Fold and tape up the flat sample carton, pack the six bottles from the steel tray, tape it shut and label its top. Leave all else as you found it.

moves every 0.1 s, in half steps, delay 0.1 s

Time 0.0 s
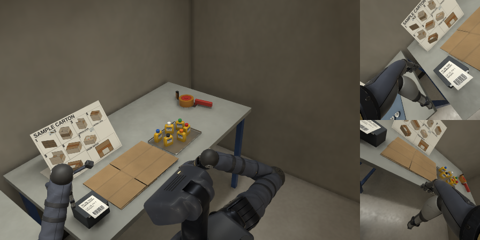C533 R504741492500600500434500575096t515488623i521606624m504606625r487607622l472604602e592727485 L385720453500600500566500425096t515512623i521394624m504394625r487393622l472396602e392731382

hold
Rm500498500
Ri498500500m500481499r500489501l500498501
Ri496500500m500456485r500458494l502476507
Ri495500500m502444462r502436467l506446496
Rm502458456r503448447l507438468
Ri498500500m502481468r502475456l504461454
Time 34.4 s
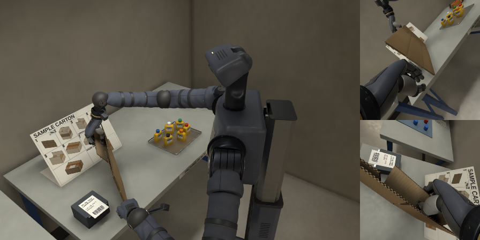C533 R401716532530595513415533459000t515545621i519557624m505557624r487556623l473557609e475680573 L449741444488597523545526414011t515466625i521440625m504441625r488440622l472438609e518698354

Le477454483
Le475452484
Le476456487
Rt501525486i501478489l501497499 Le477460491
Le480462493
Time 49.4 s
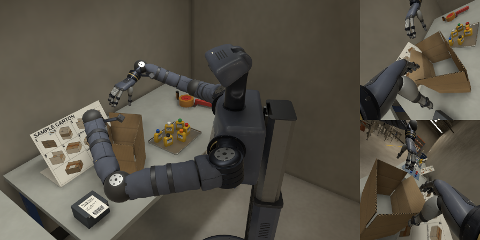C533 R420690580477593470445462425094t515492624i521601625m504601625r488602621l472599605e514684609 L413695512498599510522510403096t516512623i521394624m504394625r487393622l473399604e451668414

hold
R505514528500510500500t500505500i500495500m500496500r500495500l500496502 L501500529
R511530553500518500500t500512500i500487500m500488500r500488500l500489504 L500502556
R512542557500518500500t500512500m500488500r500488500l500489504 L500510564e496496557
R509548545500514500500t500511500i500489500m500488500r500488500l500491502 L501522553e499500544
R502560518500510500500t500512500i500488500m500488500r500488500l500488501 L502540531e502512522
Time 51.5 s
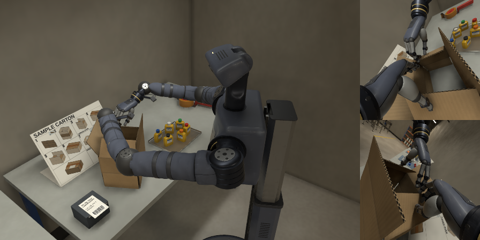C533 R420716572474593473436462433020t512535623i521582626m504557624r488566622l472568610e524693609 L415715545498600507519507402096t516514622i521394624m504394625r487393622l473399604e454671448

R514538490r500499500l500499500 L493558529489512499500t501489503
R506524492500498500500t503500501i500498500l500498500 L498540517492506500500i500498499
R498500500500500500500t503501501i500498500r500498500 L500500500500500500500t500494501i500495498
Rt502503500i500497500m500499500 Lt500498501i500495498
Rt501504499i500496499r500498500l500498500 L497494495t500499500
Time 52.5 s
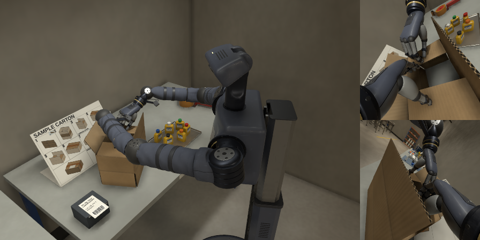C533 R423722571475593473437463432001t516547620i521571624m504556624r488562622l472564610e527695609 L414723549500600501510501401096t516506625i521396625m504394625r487393622l473399604e459671460

R501512496t500503499i500497500m500499500 L497520503t499505498i501498499
Rt500504499i500497499r500499500l500499500 Lt499505498
Rt500504498i500497499m500499500r500499500l500499500 Lt499505498i501496499
Rt501504498i500497499 Li501495499
Rt501504498i500497499m500498499 Li501494498
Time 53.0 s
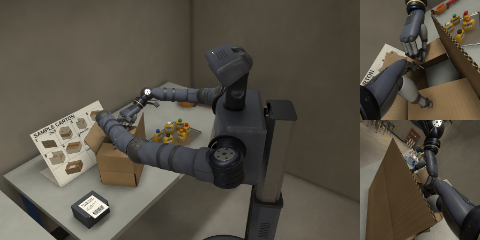C533 R424723570475593472437463432000t517552618i521567624m504555623r488561622l472563610e527695608 L413724550500600500510500401096t516511623i521397625m504395625r487393622l473399604e460672462

Rt500504498 Lt499502499
Ri500498500
R498502499t500501500i500499500 L497508497t499500500i500493497 B500500499
R495502497t500499500m500499500 Lt499498500 B500500497
R495502495t500498501 L497506495t499497501i500492497 B500500494
R494502493500498500500t500497501i500501500m500500501 L494506493t499496501 B500500490
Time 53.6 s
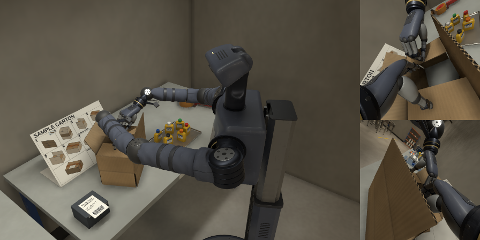C533 R424723570475593473437463432000t517554617i521565624m504554623r488560622l472562610e527695608 L413725550500600500510500401096t516512622i521397625m504394625r487393622l473398604e460672462

R494502491t500497502 L494506491502498500500t499494502 B500500487
R491504488498496500500m500501501 L493506487t499496501i501493497 B500500485
R487504483 L489506482502496500500i501493497 B500500484
R482504478500494498500 L488506478502494500500t501498500 B500500482
R479504472500494498500t499499500 L485506473502494500500 B500500480
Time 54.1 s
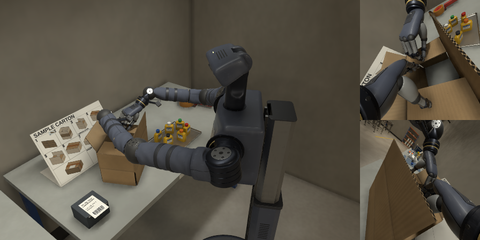C533 R426723573473592473436462433000t517551619i521566624m504554623r488560622l472562610e530697608 L415725553500600500507500400096t514510623i521394624m504394625r487393622l473398604e457673463

R476502471500494500500t499498500i500501500 L484504469502494500500 B500500478
R475504467500492500500 L481504468502494500500t502498501 B500500478
R475504465500492500500t499500500i500500501 L480504464502492500500 B500500477
R472502462500492500500t500503499i500498500m500501500 L479504460502492500500t502498501e479498452 B500500477
R470502462500492500500t501505498i500497500m501500500 L479504460502492500500 B500500476
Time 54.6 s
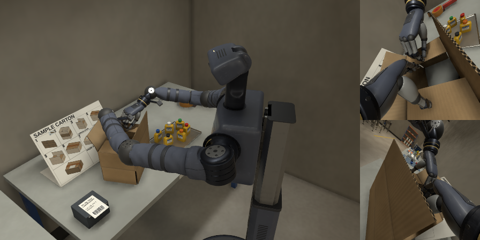C533 R427723575473593473435462434000t517550619i521567624m504554623r488560622l472562610e531699606 L416725555500600499506499400096t514510623i521395624m504394625r487393622l473398603e451674461

R470502462500492500500t500503499 L478504460502490500500t503498500 B500500477
R470502462500492500500t500501500i500499500m500500501 L477504458502490500500 B500500477
R471502460500490500500t500499501i500501500 L477504458502492500500t503497501 B500500478
R472502462500490500500t499498501m500501501 L479504460502492500500 B500500480
R472504464500492500500t499497501i500502500 L480504462502492500500 B500500482
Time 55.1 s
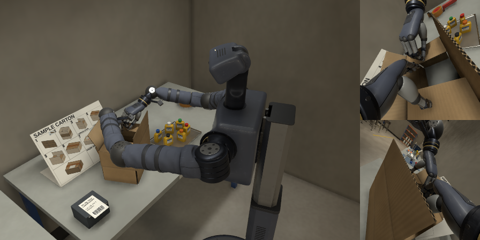C533 R428723576473593473434462435000t517552618i521565624m504554623r488560622l472562610e532701604 L416725556500600499505499400096t515510622i521394624m504394625r487393622l473398603e445673459

R472504464500492500500t499496501i500502500m500502501 L480506462502492500500 B500500483
R475504467500494500500t499496501 L480506464502492500500i500494498 B500500485
R478504470500494500500t500498500 L481506468501492498500 B500500488
R479502472500494500500t500502499i500498500m500502501 L484506469501494498500t502499500 B500500491
R480502476500494498500t500505498i500496499m500501500 L485506473502494500500i499497499 B500500493
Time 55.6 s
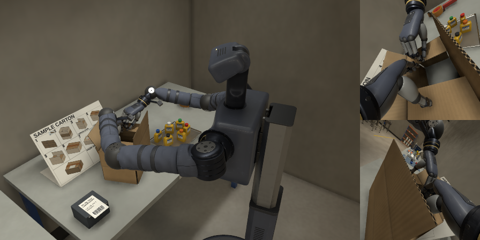C533 R427723575473592473435462434000t517549619i521567624m504554623r488560622l472562610e530701601 L416725555500600499506499400096t516507624i522391623m504394625r487393622l472397603e440673456

R485502481t500507497i500496499m500500501e482494494 L488508476i499500500 B500500496
R488502485500498500500t500505498e489494499 L489506482502496500500i499501501
R491502488t500502499i500499500 L492506484t499502500i500504502e496498483
R492502492500498500500t500500501i500500501m500501500 L493506487502498500500t499501500i500504502
R495502495t500498501i500501500 L494506491t498501500
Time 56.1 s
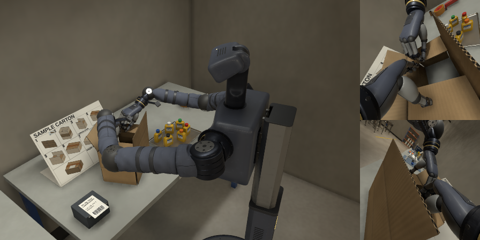C533 R425723572474593472436462433000t517553618i521564623m504553623r488560622l472562610e528700600 L415725552500600500508500400096t518506624i521391623m504394625r487393622l472397603e439673453

Rt499497501i500501500
Rt498481506i500497501m500507503
Ri500494502m500508504 Lt497501500
Rm499508504
Rt499488504m500502501
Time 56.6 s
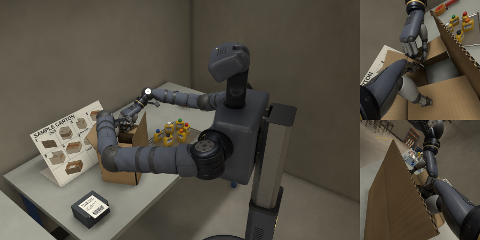C533 R424723571474593472437462433003t516543622i521563625m504558625r488560622l472562610e527700599 L414725551500600500509500400096t517506624i521394624m504394625r487393622l472397603e439673452

Rt499489503m500499500 Lt497502499
R498500500t499489503m500498499 L498500500500500500500
Rt499491502 Lt497502499
Rt499492502 L498498500t497500500
R500504502t499493501 L500486498
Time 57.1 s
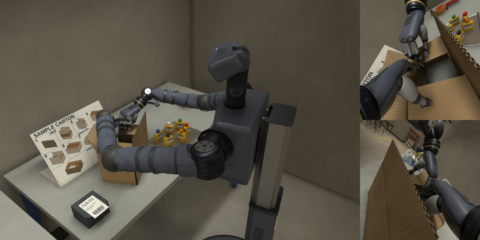C533 R424723571474593472437462433011t515534625i521559626m504559625r488560622l472562610e527700599 L414724551500600500509500400096t516508623i521394624m504394625r487393622l472397603e439672452

L498474500
Rt499495500 L496480517
L499496535t499499500
Rt500498500 L501506543500498500500t500499500
L502510541t501498500i501499500
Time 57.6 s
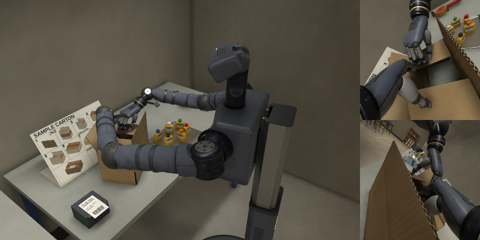C533 R424723571474593472437462433014t514530625i521559626m504558625r488560622l472562610e527700599 L413721554500600500509500400096t513510623i520395624m504394625r487393622l472397603e439671456

Rt501499501m500503501 L504520524i502498499
Rt501499501 L505526511i503496499
Rt501499501r499505502 L505520505t502497501i503496499
Rm500503501r499506502 Li503494498
Rt501500500m500503500
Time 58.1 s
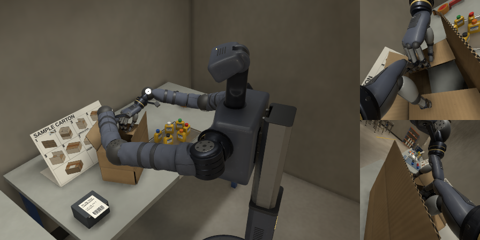C533 R424723572474593472436462433012t514532625i521559626m504558625r488556620l472562610e527700599 L413724559500600500511500401096t514509623i520397625m504394625r487393622l472397603e441673461

Rt502500500r499507502 Lt502498501i503495498
Rt502500500r499508502 Li503495498
Rt502500500r499508502 Li503495498
R498494500t501500500r500508502 Li504494498
R505468528500502500500m500502501r500509502 Lt502499500
R516438554500504502500 Li504494498
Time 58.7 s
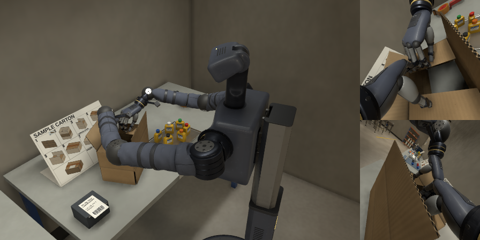C533 R425723572475593472436463433010t516535624i521559626m504560625r488559621l472562610e527700599 L413724559500600500511500401096t515509623i521394624m504394625r487393622l472397603e441673461

R526416545500508502500m500501501r500504501 Li502497499
R535412516500512500500t499500500m500499500r500496499 Li498502501
R541410490500516498500m500498500r500495499 Lt502498500i497504501
R549420475501518498500m500498499r500495499
R566450459505520495500 L502506500
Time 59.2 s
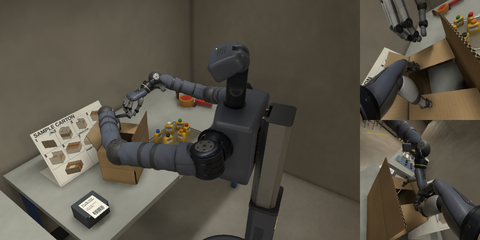C533 R433701578472593476429463440011t515533625i521559626m504560626r488562622l472562610e535693607 L413724560500600500510500401096t515509623i522393624m504394625r487393622l472397603e441673461

R582480448506522490500e572476531
R585502445505522488500 Lm501500500
R572516451506518490500
R540552469502510493500
R510578489
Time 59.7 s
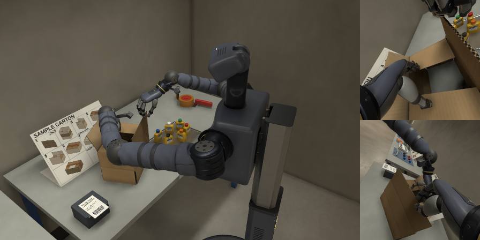C533 R453699566475596487417471452011t515534625i521559626m504560625r488560622l472562610e551688614 L413724559500600500510500401096t516509622i521394624m504393625r487393622l472397603e441673461

R496560499 Lm500501501
R500546502
Rr500500502
Lm500502500
Rr500499503 Lm500502500
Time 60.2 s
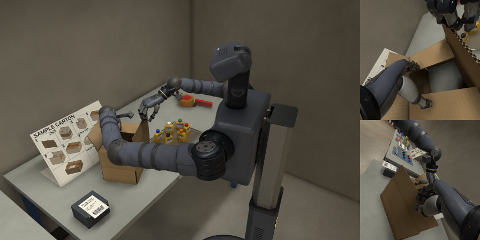C533 R453704565471595488418469452011t515533625i521559626m504559625r488559618l472562610e555690613 L414724559500600500510501400096t516509622i521394624m504393625r487393622l472397603e441673461

Lm500502500
hold
Rr500499504 Lt500499501m499503501
Rr500500505
hold
R497542505r500501505 Lt500499500
Rr500502506
Rr500503506
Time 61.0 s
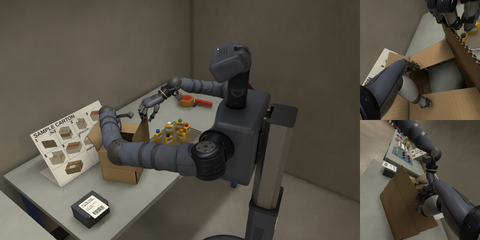C533 R453703565470595488418468452011t515534625i521559626m504559625r488558620l472562610e555690613 L414724559500600501510501400096t516509623i521394624m504393625r487393622l472397603e441673461

Rr500504506 Lt500499500m500503500
hold
Rr500503503 Lm500503500
Rr500502503
Rr500502502
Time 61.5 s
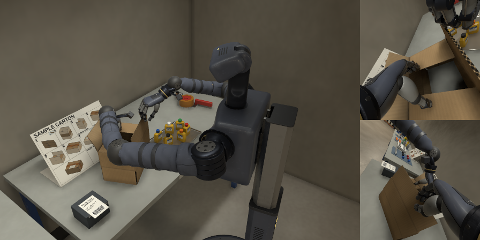C533 R453703566469594489418468453011t515534625i521559626m504559625r487563624l472562610e555690614 L414724559500600500510500400096t516509623i521394624m504394625r487393622l472397603e441673461

Rr500500502
Rr501499501
Rr502497501
Rr502495500
Rr503493499 Lm499501501
Rr503492499
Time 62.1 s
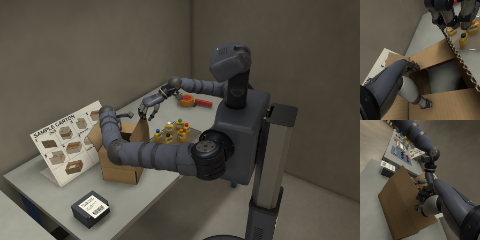C533 R453703566469594488418467453011t515534625i521559626m504559625r486567625l472562610e556690614 L414724559500600500510500400096t516510622i521394624m504395625r487393622l472397603e441673461

Rr503490498
R503540495495498481500r502489497
R512530497494498477500r502489497
R521528501494498475500r501491498 Lt499498500
R530538505r501494500 Lm500501500
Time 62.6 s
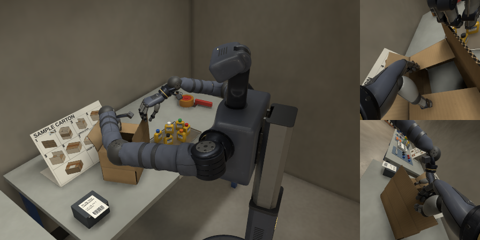C533 R454703565473595488417470453011t515534625i521559626m504559625r488559620l472562610e555689614 L414724559500600500510500400096t516509623i521394624m504394626r487393622l472397603e441673461

R527554510495500487500 Lt499499500m500501500
R500572515
R462578520r500498502
R427538514r499504501
R418518510r498506501 Lm501499500
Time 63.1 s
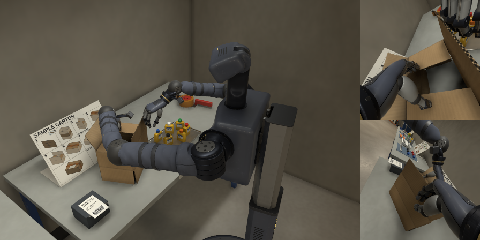C533 R456714566480597485415475453011t515534625i521559626m504559625r489554621l472562609e557692613 L414724560500600500510500401096t514509622i521394624m503395625r487393622l472397603e441673461

R418516509
R426528508l499502500 Lt502499500m501499500
R437548512r500502500 Lt503500500
R455560509r500502500
R478558503r500503501 Lt502500501
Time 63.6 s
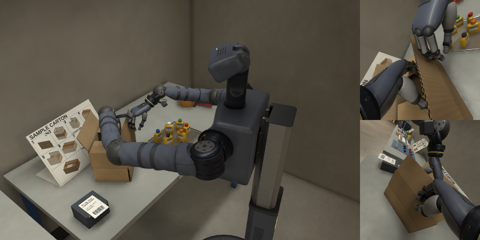C533 R436721569481597485415475453011t515534625i521559626m504559625r488558621l472562609e540697607 L414724560500600500510500401096t515508622i521394624m504393625r487393622l472397603e441673461

R494542500
R500524498
Rr499502500 Lt502499500
hold
hold
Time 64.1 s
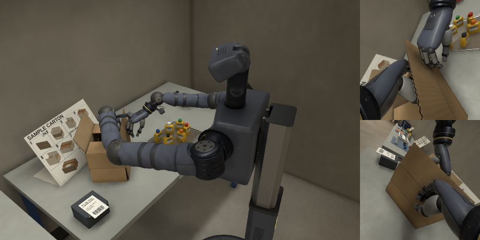C533 R434730570480597485415475454011t515534625i521559626m504559625r488560622l472562609e540701605 L414724560500600500510500401096t515509623i521394624m504393625r487393622l472397603e441673461

hold
hold
Lm501502501
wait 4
Lt501499500
hold
Rr500502501 Lt500499500m500502500
hold
hold
hold
Lm501502500
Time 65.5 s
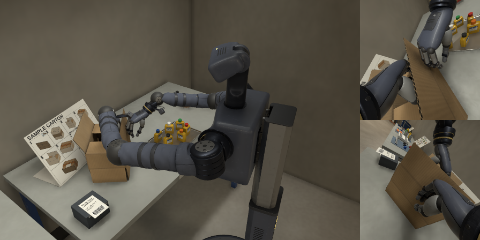C533 R434730570480597485415475454011t515534625i521559626m504559625r487560622l472562609e540701604 L414724560500600500510500401096t516509622i521394624m504394625r487393622l472397603e441673461

Rr500501500
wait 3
Rr499501500
Lm500502501
Rr499501499
R504496501 L496492499
R517484502r500501500 L492468500
R525470502i500501500m500501500r500502500 L489444499e496466499
R527462499501502498500 L491434496e495462497
R522452497501508496500t500496500i500505500m500505500r500504500l500504500 L492428492t499501501e495460495
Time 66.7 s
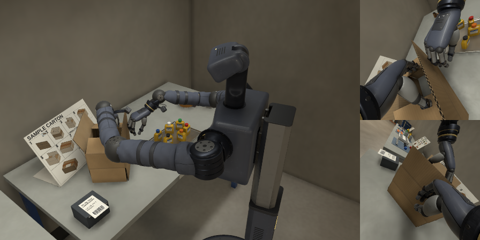C533 R437726570481597485415476454011t515534625i521560626m504560625r487561621l472562609e542699606 L412716560500600500510500401096t516508622i521394624m505395626r487393622l472397603e441669461

R512440491502514493500 L490418486t499503501m499500500
R503430487504518493500t500493500i500506500m500506500r500505501l500507500 L491416473t499504500m500499499
R499428486504520493500i500505500m500505500r500504500e471462509 L499430455502498500500
R492430484504520493500t500494500i500506500m500505500r500505500l500506500e462464504 L504452435504496501500m500499500
R481436482506520492500t500494500i500506500m500505501r500505500l500505500 L509476415506496500500m500499500
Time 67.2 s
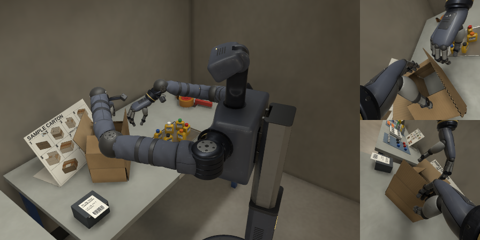C533 R440709568485598490408482466025t515527625i521567626m504567625r487567622l473570609e540692609 L411697552500600501511501401096t515512623i521394624m504395625r487393622l472397603e438659456

R467448477506520490500t500494500i500505500m500505500r501505500l500505500 L513494404508494500500
R452458475506522490500t501493500i500506500m500507500r501507500l500506500 L513502398508494500500e494506380
R442464475506524490500r500505500l500505500 L513504398506494500500
R438466474506524492500t500493500i500507500m500508500r500508500l500507500 L516502399506494499500
R449472480505518495500m500505500 L514500418506494499500
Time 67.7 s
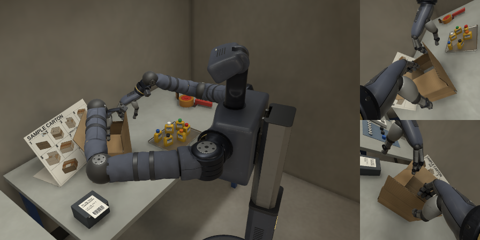C533 R428697562492600498401492485042t515518625i521575626m504576625r488576622l473578609e522685604 L414695527498600508516508402096t515512623i521394624m504394625r487393622l472397603e436660425

R474486488501510498500t500496500i500504500r500504500l500504500 L508502457
hold
R501502506500500500500
L501500506
hold
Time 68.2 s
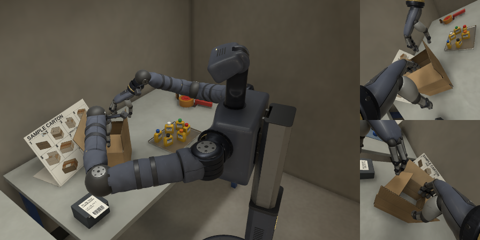C533 R424694560494600500401494492051t515514625i521580626m504580625r488581621l473583609e513681599 L416695519498599510518510402096t515512623i521394624m504394625r487393622l472397603e438662414

hold
hold
R500500500 L500500498
R500502500 L498500499
hold
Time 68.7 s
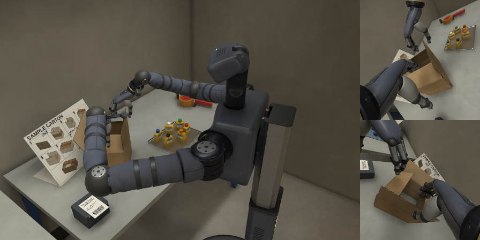C533 R423694560494600500401494491051t515514625i521580626m504580625r488581621l473583609e513681599 L415695518498599510518510402096t515512623i521394624m504394625r487393622l472397603e438662414

hold
hold
hold
hold
R496530501500500498500
R492560500t500502500r500498500l500498500
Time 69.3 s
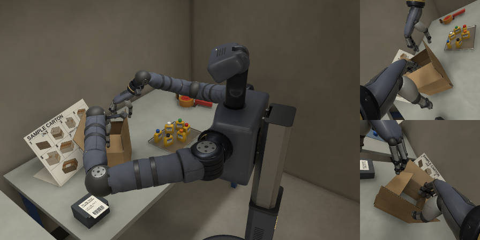C533 R423694560494600500401494491051t515514625i521580626m504580625r488581621l473583609e513682599 L415695518498599510518510402096t515512623i521394624m504394625r487393622l472397603e438662413

R492570500501498498500t500506500i500497500m500499500
R496560501t500504500i500496500m500497500r500497500l500498500
R500554500500500500500t500507499m500498500r500496500l500496500
R502548500t501518496i500490498m500494499
R500528500t500502500i500498500m500499500
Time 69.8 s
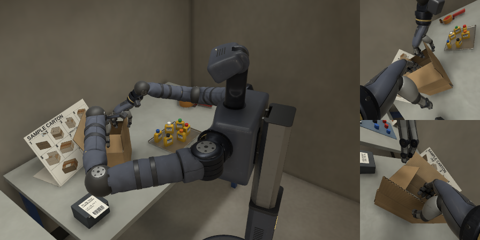C533 R422710560496600500401496491044t515519624i521577626m504578625r488578622l473580609e515689598 L415695518498599510518510402096t515512623i521394624m504394625r487393622l472397603e438662413

R500510500t500495501m500498500
R500500500i500504501
Rt500502500i500496500m500496500r500496500l500497500
Rt500505500i500494500m500496500r500495500l500496500
Rm500496500r500495500l500496500
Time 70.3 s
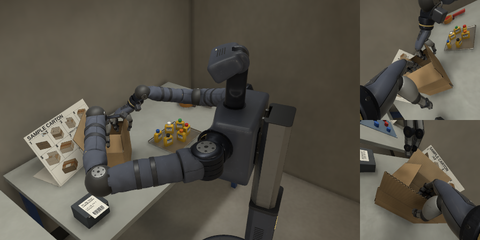C533 R422714560496600500401496491039t515520624i521574626m504575625r488575622l473577609e516691598 L415695518498599510518510402096t515512623i521394624m504394625r487393622l472397603e438662413

Rt500504500i500495500m500496500r500495500l500496500
Rt500504500i500494500m500496500r500495500l500495500
Rm500496500r500495500
Rt500504500i500494500m500496500r500495500l500495500
Rt500504500i500494500m500496500r500495500l500495500
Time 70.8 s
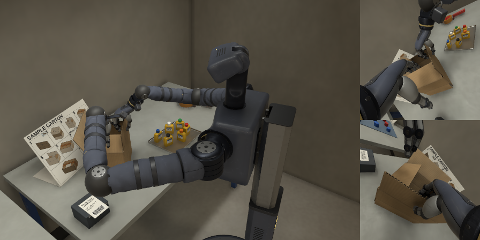C533 R422714560496600500401496491024t515528624i521564626m504568625r488567622l473570609e516691598 L415695518498599510518510402096t515512623i521394624m504394625r487393622l472397603e438662413

Rt500504500i500494500m500496500r500495500l500495500
Rt499504500i500494500m500496500r500495500l500495500
Rt499504500i500494500m500496500r500495500l500495500
Rt500504500i500494500m500496500r500495500l500495500
Rt500499500i500495499m500495500r500495500l500495500
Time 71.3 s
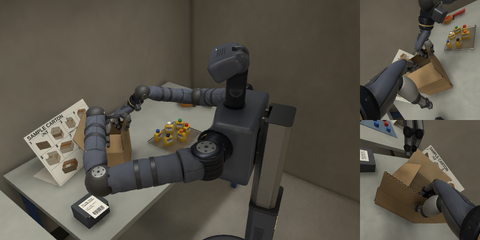C533 R422714560496600500401496491011t515533625i521556626m504562625r488559622l473563609e516691598 L415695518498599510518510402096t515512623i521394624m504394625r487393622l472397603e438662413

Rm500495500r500495500l500495500
Rt500498500m500495500r500495500l500495500
Ri500499500m500495500l500495500
Rm500495500
Rt500503500i500501500m499500500
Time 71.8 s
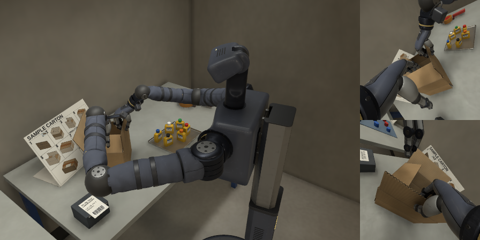C533 R422714560496600500401496491006t515532625i521551625m504555625r488552622l473555609e516691598 L415695518498599510518510402096t515512623i521394624m504394625r487393622l472397603e438662413

Rt501517495i499493497m500497498
Rt503531487i498485493m500494496
Rt505538480i498480490m501491495r500496500l500496500
Rt504535481i496479489r501493497
hold
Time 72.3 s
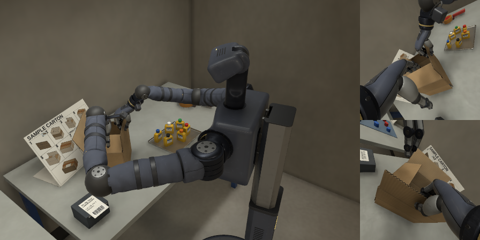C533 R422714560496600500400496491000t517538624i526550625m504551624r487551622l473553610e516691598 L415695518498599510518510402096t515512623i521394624m504394625r487393622l472397603e438662413

Rt504534482i496478488m501492496r502492496l501497499
Rr501494497
Ri497477488l501498499
hold
hold
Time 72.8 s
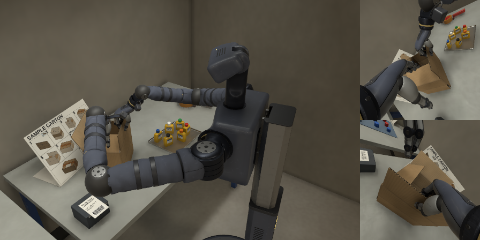C533 R422714560496600500401496491000t516538623i521551625m505550623r488549621l473549609e516691598 L415695518498599510518510402096t515512623i521394624m504394625r487393622l472397603e438662413

hold
R500500502
R501500504
Rt503534482m500494497
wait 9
Rt503533483i498476487
hold
hold
hold
hold
hold
hold
hold
hold
Rt502533483l502499499
hold
hold
Rr501494497l500501500
hold
R507496494
